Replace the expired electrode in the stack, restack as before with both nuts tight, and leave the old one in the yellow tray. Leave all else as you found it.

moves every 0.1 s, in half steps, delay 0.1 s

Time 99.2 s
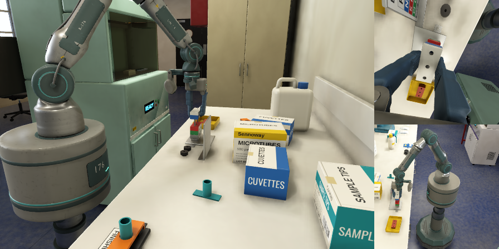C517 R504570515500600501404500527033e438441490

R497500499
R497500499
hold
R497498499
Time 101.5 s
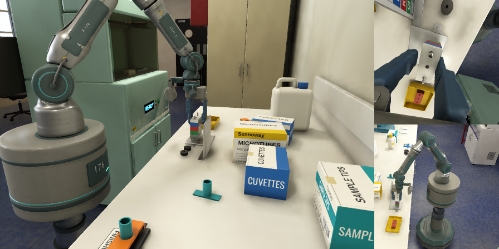C517 R504578515500600500404500527042e443444491

R491482499
R494464500500500500497
R496448499
R499434498
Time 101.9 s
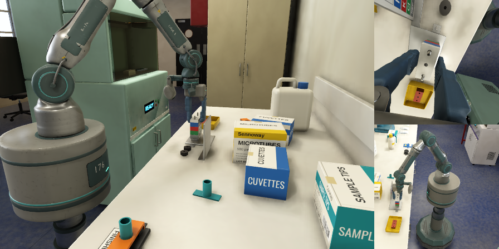C517 R503575515500600500404500527039e440443491

R491438475
R479450433
R466468391
R460484368
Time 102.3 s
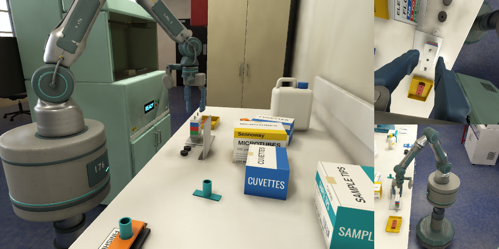C517 R501564510500600500404500527039e433437486

R457506367
R458532370
R468566397
R479600435
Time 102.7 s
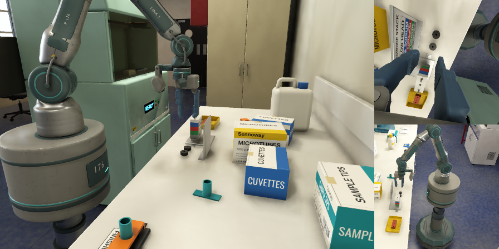C517 R493565485500600501404500527039e426433475

R490610472
R497590491
R497552497497502499500
R496520499
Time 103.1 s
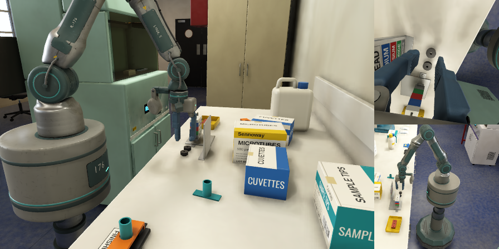C517 R491584476500600501404499527039e439440473

hold
hold
hold
R500514500500504500500
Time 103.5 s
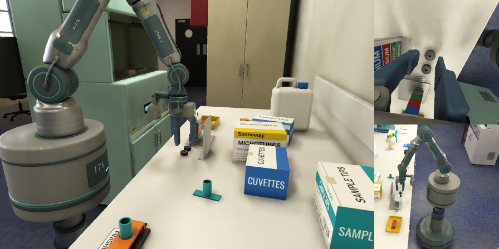C517 R491587476500600500404500528039e441441473

R500530500500508500500
R499542498
R499540498
R499530498
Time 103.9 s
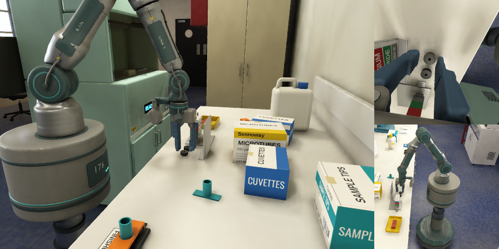C517 R491594476500600500405500531039e447445473

R500516500500500500480
R502504499
R501500497
hold
